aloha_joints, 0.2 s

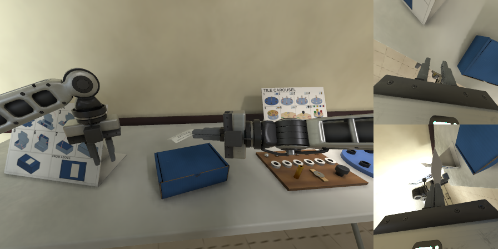R joints 123 51 -128 118 -132 -15 -28, 459 -32 233, 34 92 -17, -22 -10 -97, 0. L joints 94 49 -75 99 96 -108 76, 444 232 161, -1 0 -100, 42 -91 0, 28. Torso joints 245. Base. Camera 132 -1 411, 91 -1 -42, -1 -100 0
[1.644, 0.851, -1.301, 1.727, 1.678, -1.889, 1.330, 0.25, 2.151, 0.895, -2.238, 2.053, -2.311, -0.260, -0.482, 0.00, 0.245, 0.000, 0.000, 0.000]

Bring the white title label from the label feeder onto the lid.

[1.644, 0.853, -1.300, 1.729, 1.677, -1.888, 1.330, 0.25, 2.151, 0.894, -2.238, 2.053, -2.311, -0.259, -0.482, 0.00, 0.245, 0.000, 0.000, -0.085]
